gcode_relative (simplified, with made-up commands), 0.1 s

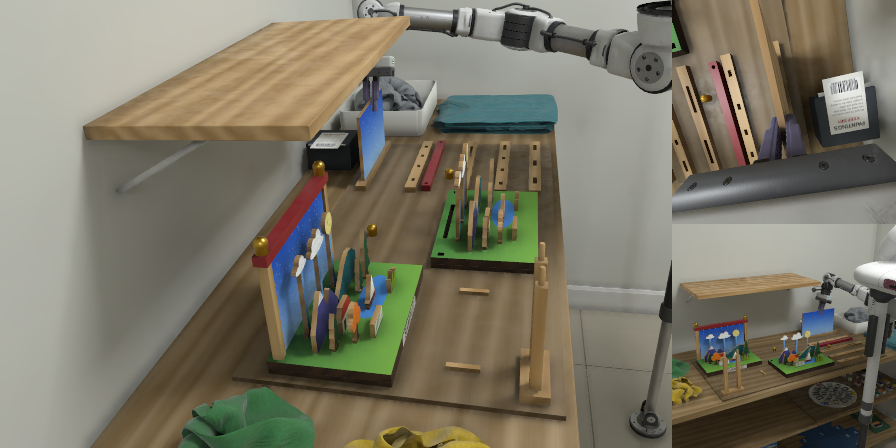R 879 -114 168, 0 27 -96, 100 3 1, 8. Base. Camera 466 1376 635, 30 -84 -45, -95 -29 -9

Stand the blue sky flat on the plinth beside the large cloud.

G91 G1 X0.0 Y0.0 Z6.0 A0.0 B0.0 C0.0 S0.0
